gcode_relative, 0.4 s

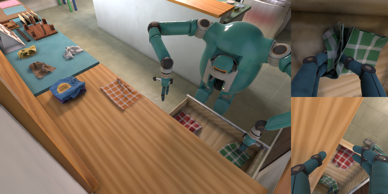R 457 -208 909, 16 13 -98, -89 -40 -20, 60, tips 0 -39 146, 12 38 147, -12 38 147. L 364 346 696, 29 -5 -96, 94 -15 29, 0, tips 0 7 143, 12 -10 145, -12 -11 146. Base. Camera 1128 205 1761, -51 -44 -74, -65 76 0

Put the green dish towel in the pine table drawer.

T1 G91 G1 X0.0 Y0.0 Z0.0 A0.0 B0.0 C0.0 S60.3
T2 G91 G1 X5.8 Y0.4 Z-6.7 A-0.9 B-4.3 C0.4 S0.1
